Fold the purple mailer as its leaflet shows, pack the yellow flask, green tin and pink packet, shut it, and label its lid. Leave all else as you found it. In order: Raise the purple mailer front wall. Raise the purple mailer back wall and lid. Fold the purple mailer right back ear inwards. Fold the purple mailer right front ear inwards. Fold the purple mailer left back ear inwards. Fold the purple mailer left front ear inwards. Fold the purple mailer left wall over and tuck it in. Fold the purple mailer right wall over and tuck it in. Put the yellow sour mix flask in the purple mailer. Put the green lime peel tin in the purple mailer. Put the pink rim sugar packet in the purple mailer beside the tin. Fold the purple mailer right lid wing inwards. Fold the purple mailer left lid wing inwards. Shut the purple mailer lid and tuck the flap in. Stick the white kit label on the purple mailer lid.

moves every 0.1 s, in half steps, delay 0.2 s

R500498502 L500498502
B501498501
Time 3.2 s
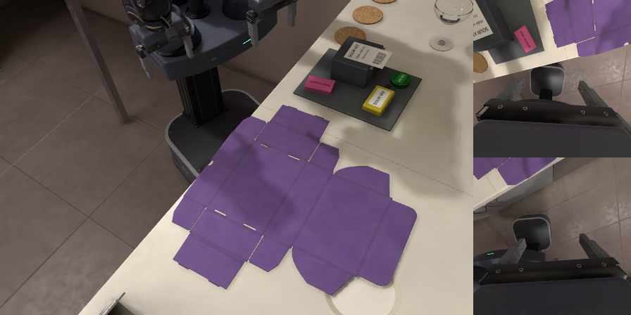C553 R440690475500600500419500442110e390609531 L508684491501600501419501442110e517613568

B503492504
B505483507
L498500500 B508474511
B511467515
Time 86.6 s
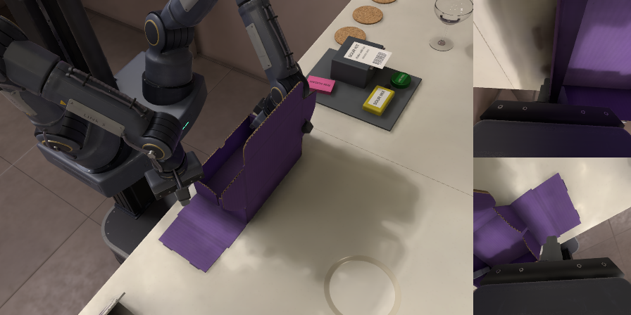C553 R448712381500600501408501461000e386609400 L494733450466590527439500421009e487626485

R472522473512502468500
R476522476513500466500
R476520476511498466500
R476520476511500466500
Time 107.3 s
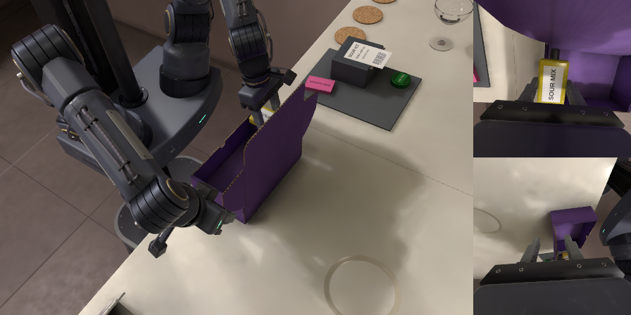C553 R475693367529585545421495561050e411615397 L500711434516598488439500421056e476609502

L495600494
L500576504
L501546506
L500516504
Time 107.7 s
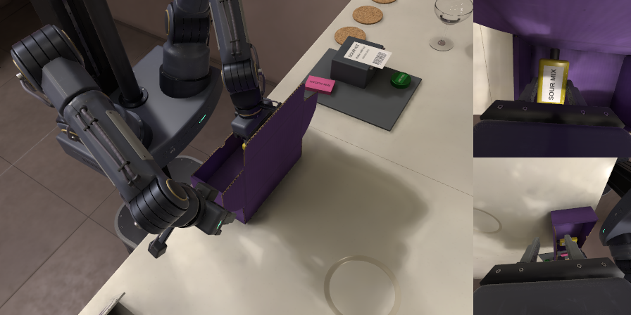C553 R475693366529585545421495561050e411615397 L497730429516598488439500421056e478615487

L499504503499500498512
hold
hold
hold
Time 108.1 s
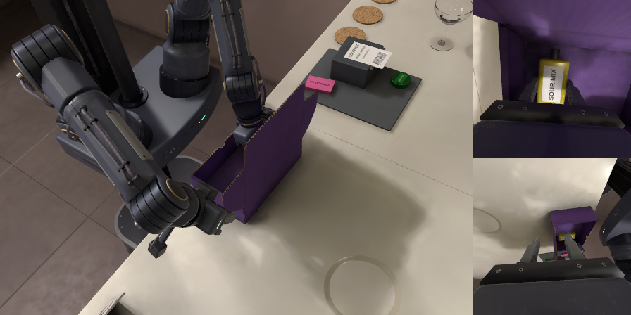C553 R475693367529585545421495561050e411615397 L497734429517598487439500421056e477616485

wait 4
L501498502
hold
L501500502
hold
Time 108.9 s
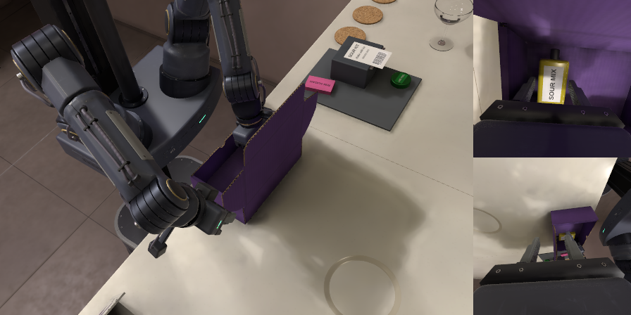C553 R475693367529585545421495561050e411615397 L497734429517598487439500421068e477616485

hold
L499452503
L499406503
L499382503
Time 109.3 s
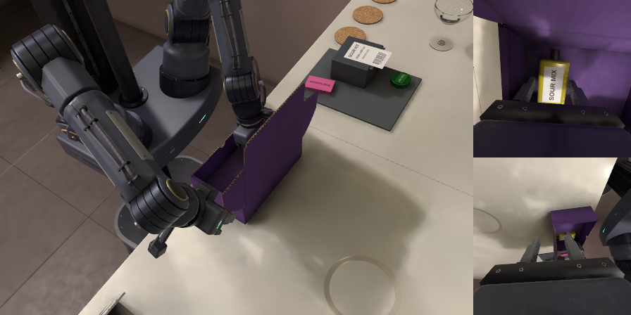C553 R475693366529585545421495561050e411615397 L497732429517598488439500421068e477615487

L501390508
L518422534
L537458567
L550486591
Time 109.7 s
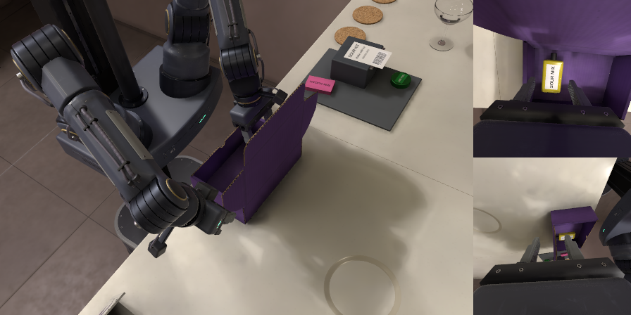C553 R474693367529585545421495561050e411615397 L498711430517598487439500421068e475609503

L556496600
L557500601
L558498599500500500511
L566498591
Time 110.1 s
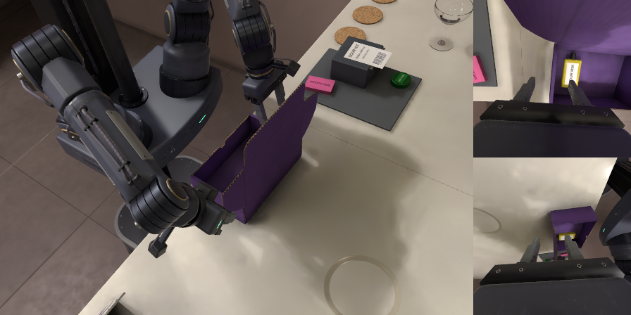C553 R475693367529585545421495561050e411615397 L508708448517598487439500421068e475608519

L576500575
L591500560502496499500
L601500544
L610500538502494499500
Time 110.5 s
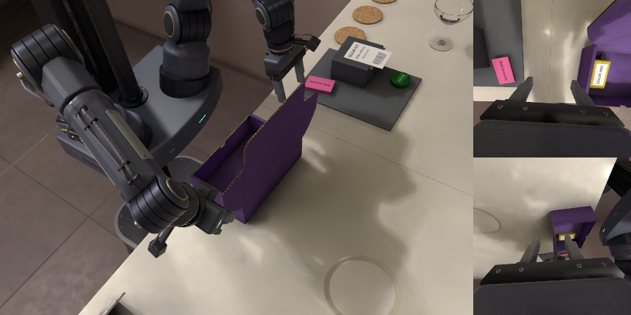C553 R475693367529585545421495561050e411615397 L525708467516598487439499420079e476608527

L609500536499494498500
L609500536499494498500
L608500539499494498500
L607500537
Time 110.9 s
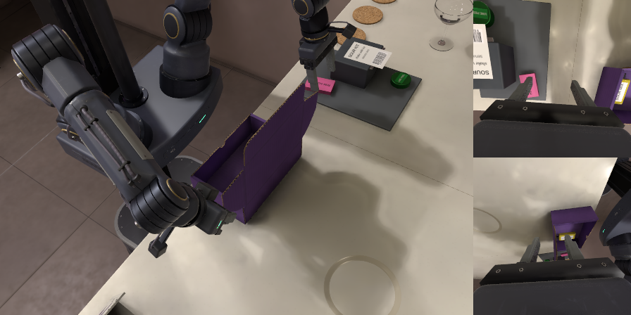C553 R475693367529585545421495561050e411615397 L545709473517598488442500418079e484611523

L607498537499496498500
L607500537502494499500
L608500539502494499500
L607500537499494498500
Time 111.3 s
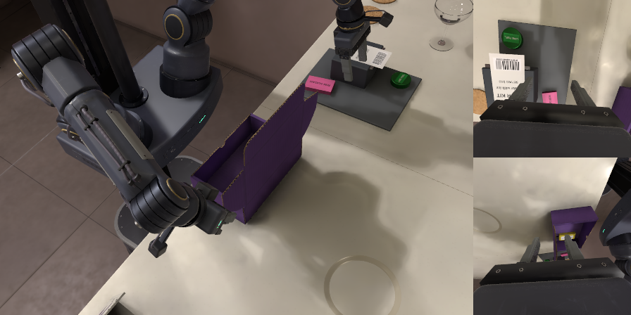C553 R475693367529585545421495561050e411615397 L571709482517598489445500416079e496618519

L607498537
L607500537499496498500
L599500534501496497500
L563500522501496497500
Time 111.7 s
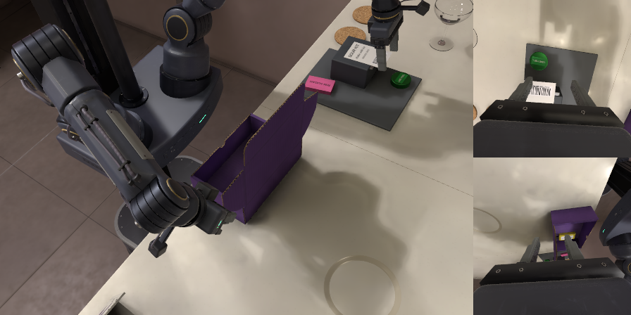C553 R475693367529585545421495561050e411615397 L590709488517598489447499415079e510630516

hold
L500496500
hold
L498498501500500500500
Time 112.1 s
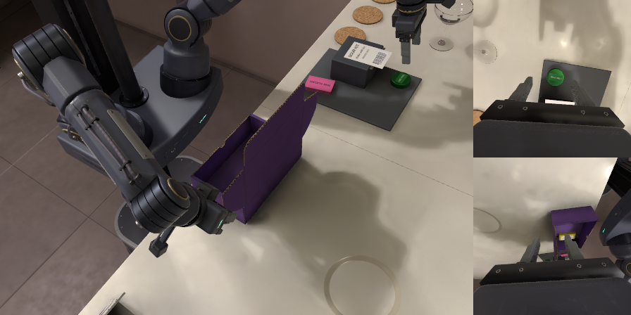C553 R475693367529585545421495561050e411615397 L601710492518598490449500414079e515636515

hold
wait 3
L497496499
hold
L497496499
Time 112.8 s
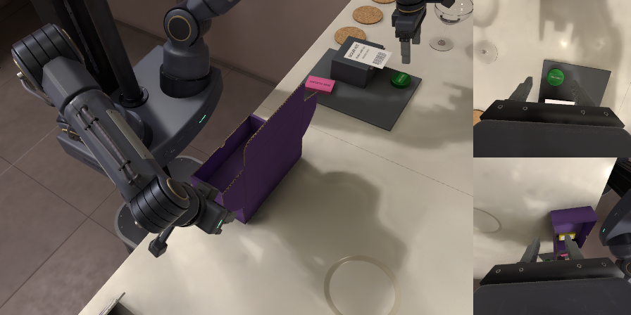C553 R475693367529585545421495561050e411615397 L601709492518598490449500414079e515636515

hold
hold
L486538493
L476578487
L477602488
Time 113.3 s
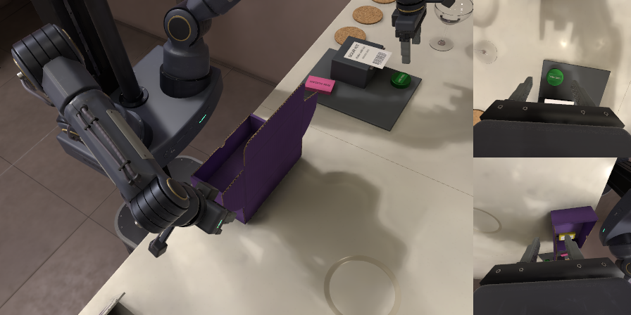C553 R475693367529585545421495561050e411615397 L601711492518598490449500414079e515636515

L489594494
L496570500
L496542502
L498514501
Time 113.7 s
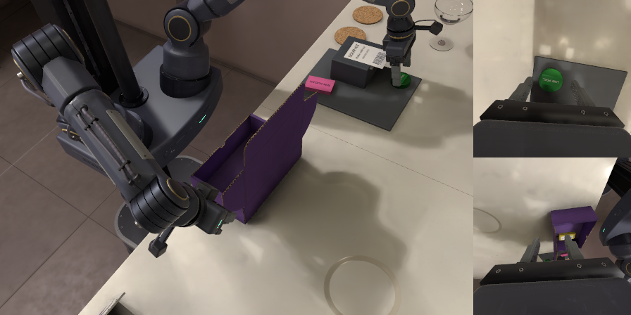C553 R475693367529585545421495561050e411615397 L598732490518598490449500414079e518640514

L497502499
hold
L498498501500500500460
L498498501500500500460
L498498501500500500460
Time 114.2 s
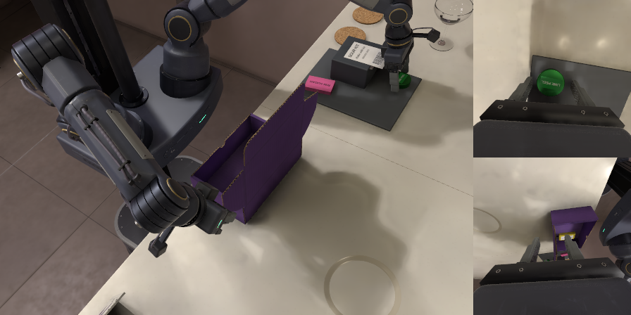C553 R475693367529585545421495561050e411615397 L598733490518598490449500414079e519641514

hold
L498498501500500500460
L498498501500500500460
L498498501500500500490
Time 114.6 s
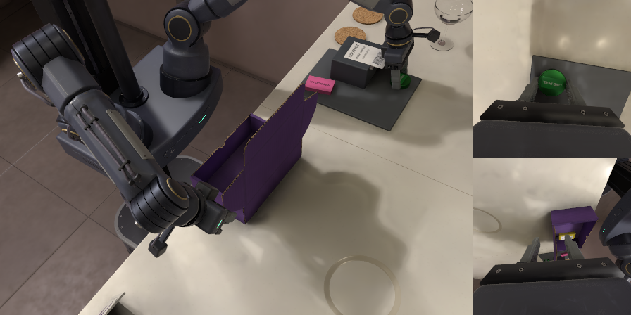C553 R475693367529585545421495561050e411615397 L598733490518598490449500414054e519641514

L498498501500500500490
L498498501499500498490
hold
hold
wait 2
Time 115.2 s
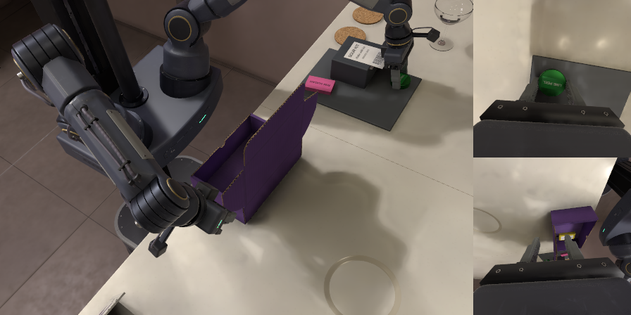C553 R475693367529585545421495561050e411615397 L598733490518598489449500414054e519641514

L498452501
L498406501
L498378501500500500500
L491386500
L464406488
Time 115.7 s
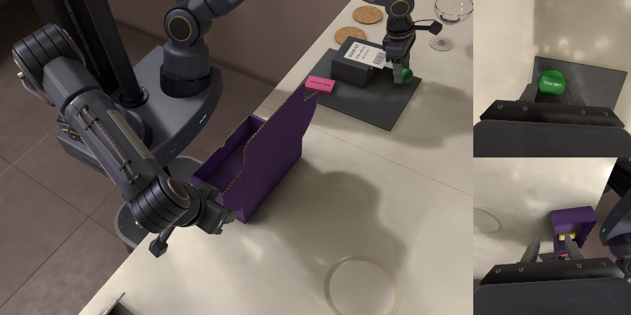C553 R475693367529585545421495561050e411615397 L598721490518598489449500414054e515635515

L431432479
L403466470500504500500
L393492467
L389506465501506502500
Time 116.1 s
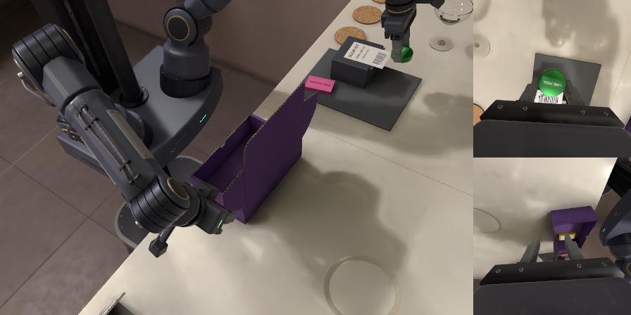C553 R475693367529585545421495561050e411615397 L589704487518598489449500414054e503624517

L389506465501506502500
L389506465498506501500
L388506465498506501500
L388506467501506502500
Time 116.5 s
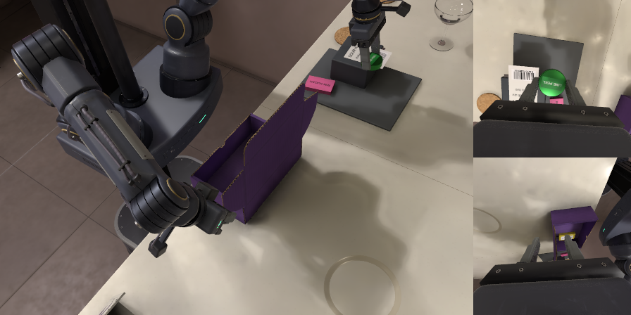C553 R475693367529585545421495561050e411615397 L563705479518598489445500416054e490614521

L390504466501506502500
L388506465500506500500
L388506465500506500500
L388506465501506502500
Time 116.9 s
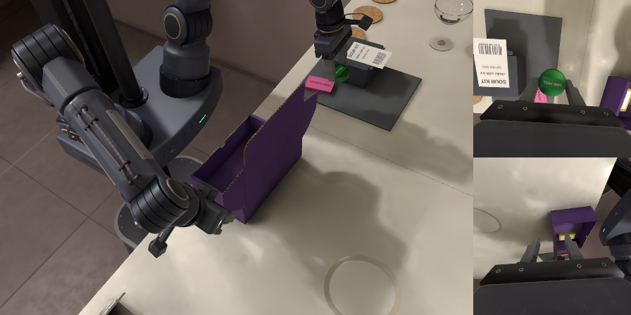C553 R475693367529585545421495561050e411615397 L544706472517598488442500418054e480610525

L394506465499506503500
L402506452
L412504437
L424502420501502502500
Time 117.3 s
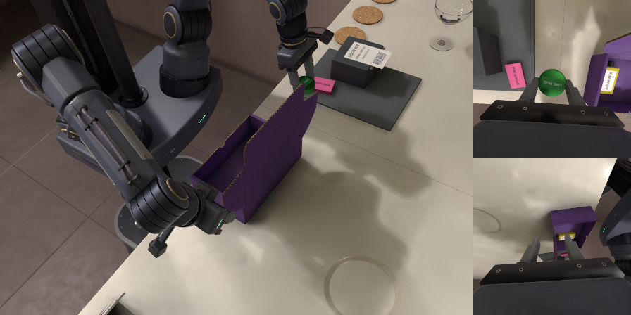C553 R475693367529585545421495561050e411615397 L519708463517598487439500421054e474608527

L432502412
L436502408
L435502404
L435502404
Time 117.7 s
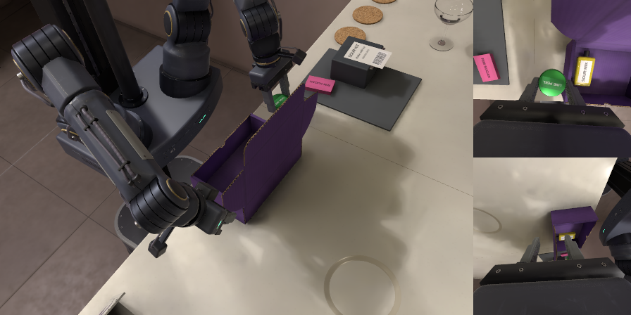C553 R475693367529585545421495561050e411615397 L505709445516598488439500421054e475608515

L435502404
L437502405
L438502407
L436502408
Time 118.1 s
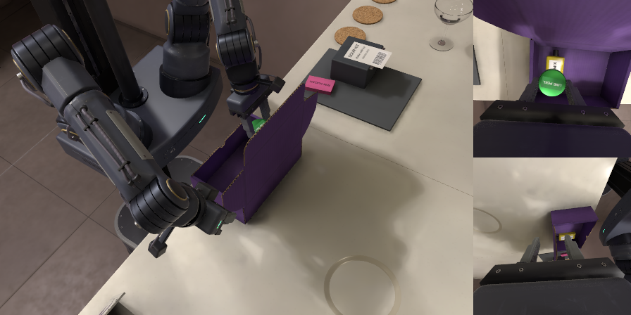C553 R475693367529585545421495561050e411615397 L491710425517598488439500421054e473610498

L442508410
L468540425
L497576444
L524598461
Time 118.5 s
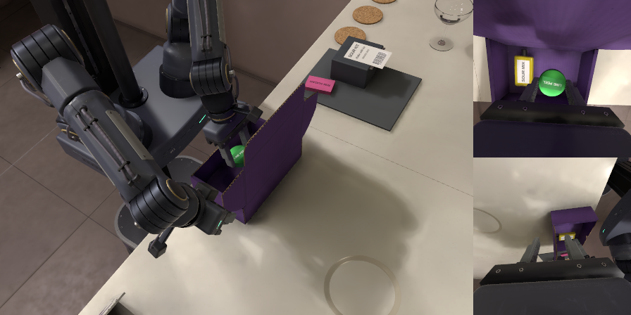C553 R474693367529585545421495561050e411615397 L481711408517598487439500421054e469615481

L535596471
L526572486
L512544497
L502516504
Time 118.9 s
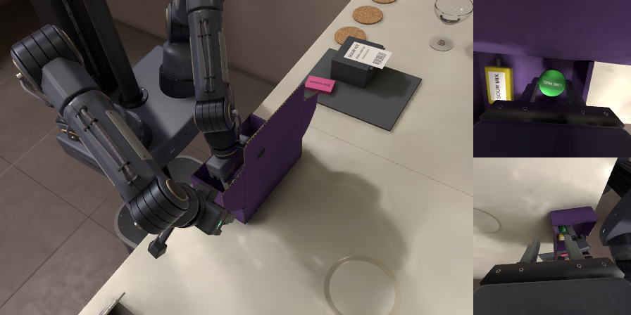C553 R475693366529585545421495561050e411615397 L485730400516598488439500421054e472624468

L500504504500500500512
hold
hold
hold
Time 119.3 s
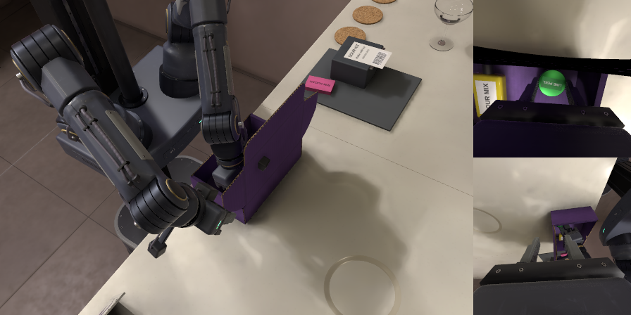C553 R474693367529585545421495561050e411615397 L485734399516598487438500421054e472625467

hold
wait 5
L502500504
hold
hold
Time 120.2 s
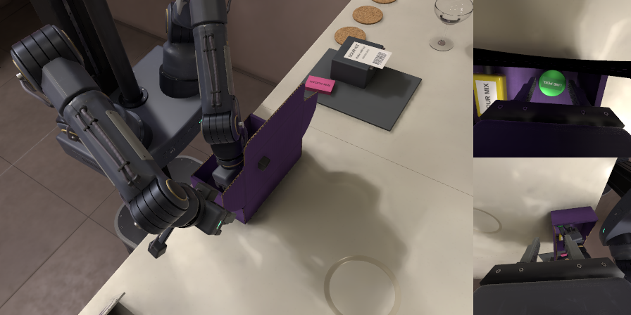C553 R474693366529585545421495561050e411615397 L486734400516598487438500421066e472625467

hold
L486458513
L473418523
L466396526
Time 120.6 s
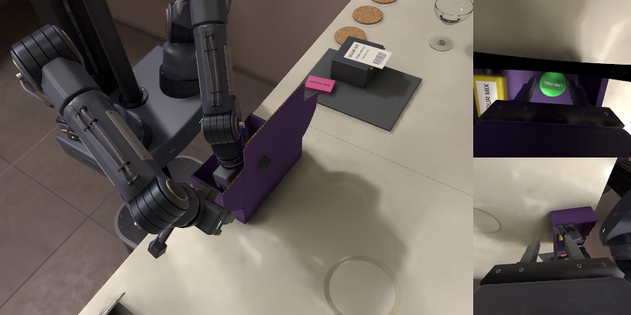C553 R475693366529585545421495561050e411615397 L485732400516598488438500421066e472624468

L471404528
L491420537
L512444551
L537468571
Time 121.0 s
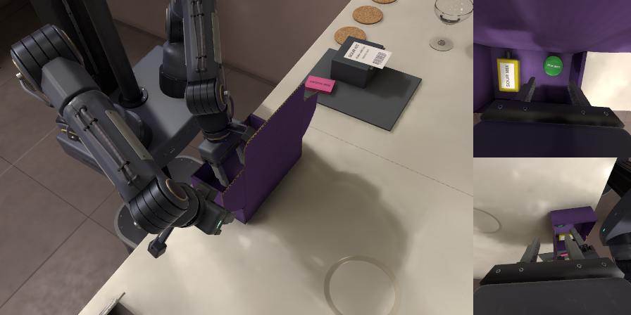C553 R474693366529585545421495561050e411615397 L480711408516598487438500421066e469614482

L551488584
L559498592
L558500590
L559498592
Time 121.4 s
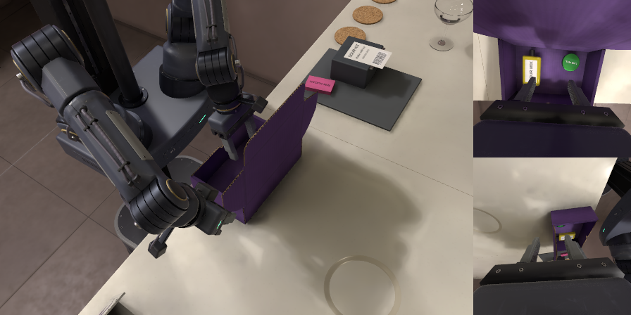C553 R475693367529585545421495561050e411615397 L491708424516598487438500421066e472610496

L559498592
L557500593
L557500593
L559500592
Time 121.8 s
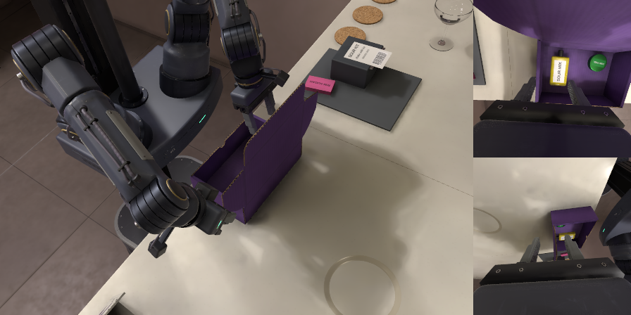C553 R475693367529585545421495561050e411615397 L501708440516598487438500421066e475608512

L559498592499500498504
L558498590499498498500
L560500589502494499500
L565500585502486499500
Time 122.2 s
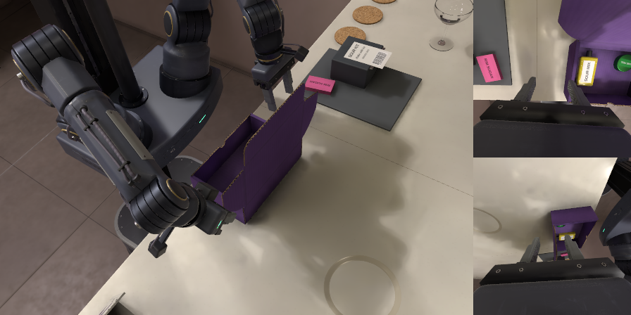C553 R475693367529585545421495561050e411615397 L515708462516598487439499421066e474607526

L569500585500480500500
L569500583500478500500
L569502583502476499500
L569502583501476497500
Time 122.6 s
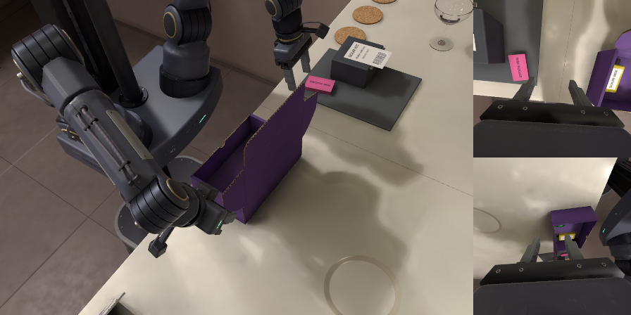C553 R475693367529585545421495561050e411615397 L528709477517598489449499414070e473608532

L566502578501478497500
L541500552500486500500
hold
L501498502
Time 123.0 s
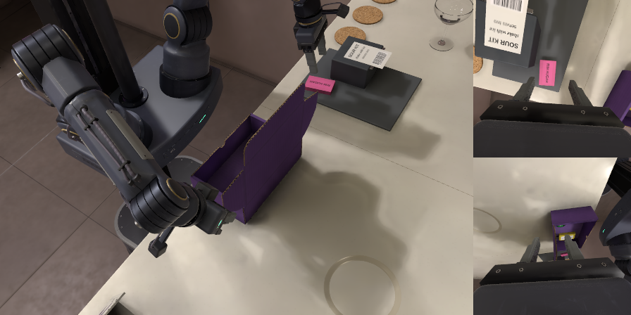C553 R475693367529585545421495561050e411615397 L540709492519598492461500408070e474609533

hold
L498506501502500499503
L498538501
L498576501499502498500
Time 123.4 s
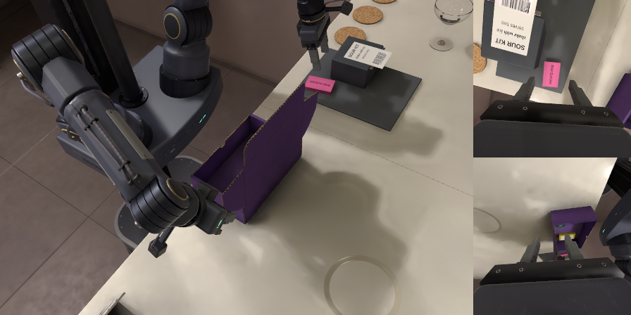C553 R475693367529585545421495561050e411615397 L541710492519598492462500408070e475609533

L497596503
L498592505
L497570503500500500500
L496542502
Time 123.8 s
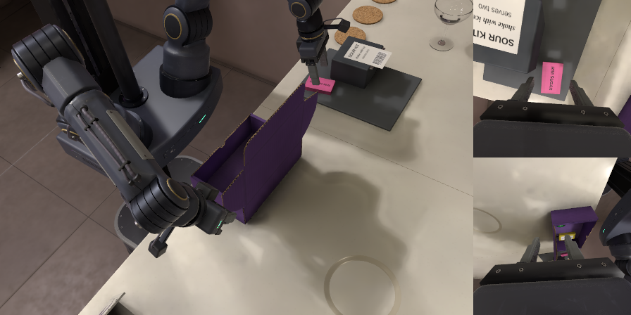C553 R475693367529585545421495561050e411615397 L541729492519598492461500408073e484612525

L496516502
hold
hold
L500498500500500500460
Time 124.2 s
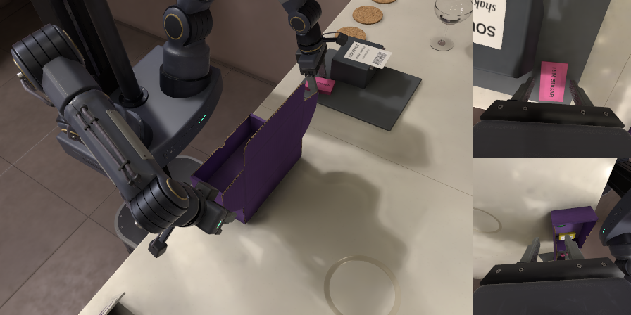C553 R475693367529585545421495561050e411615397 L540733492519598492461500408073e488613522

L500498500500500500460
L498498501500500500460
hold
L499498503500500500460
L499500503500500500490
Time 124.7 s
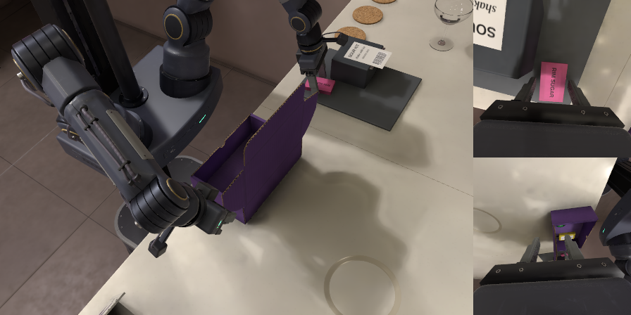C553 R475693367529585545421495561050e411615397 L540733492519598492461500408051e488613522

L498500501500500500490
L498500501500500500490
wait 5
L498456501
L497410499
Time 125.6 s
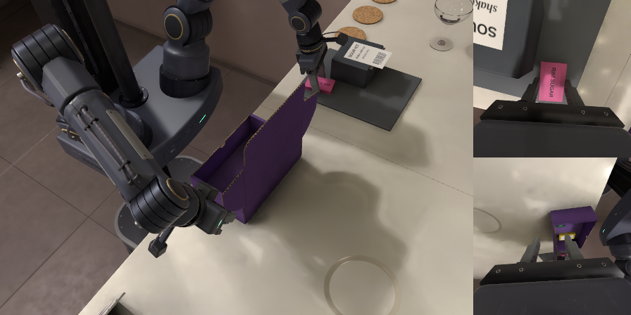C553 R475693367529585545421495561050e411615397 L540733492519598492461500408049e488613522

L497386497
L490394492500502500500
L470420468500506500500
L447448441500510500500
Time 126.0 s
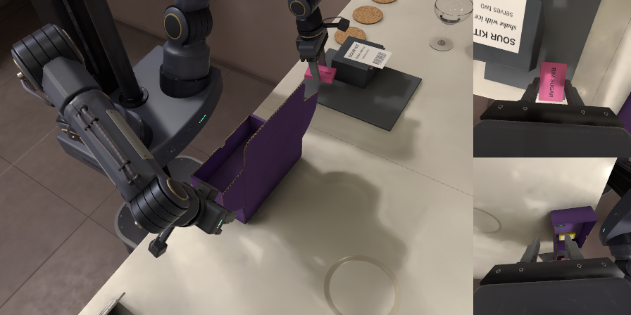C553 R474693367529585545421495561050e411615397 L540713491519598492460500408049e476609531

L429480427500516500500
L425498422500522500500
L422506419500528500500
L423506417498526501500
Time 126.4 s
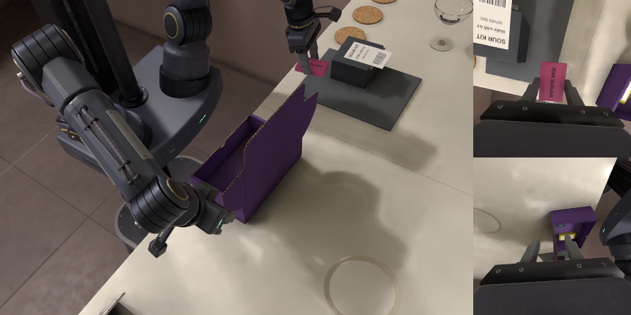C553 R475693367529585545421495561050e411615397 L529707480519598490453500412049e472608533

L424506416498520501500
L426504415499512503500
L429504416
L429502416
